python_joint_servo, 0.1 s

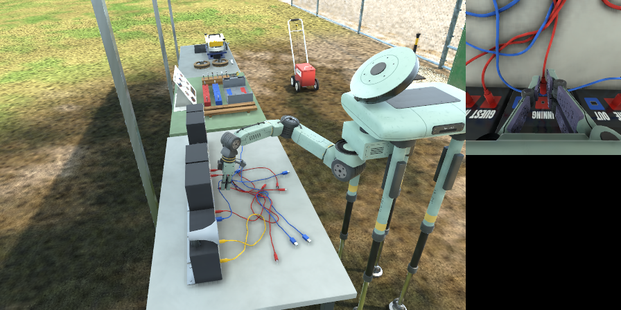R joints 62 101 -80 96 97 -89 33, 776 -119 883, 18 1 -98, -2 100 0, 12. Torso joints 572. Base. Camera 820 1087 1808, -7 -85 -53, -99 12 -7
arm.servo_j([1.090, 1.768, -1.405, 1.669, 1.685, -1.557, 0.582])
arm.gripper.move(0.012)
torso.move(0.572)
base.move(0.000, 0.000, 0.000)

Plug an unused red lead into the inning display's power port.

arm.servo_j([1.089, 1.767, -1.407, 1.668, 1.700, -1.577, 0.582])
arm.gripper.move(0.000)
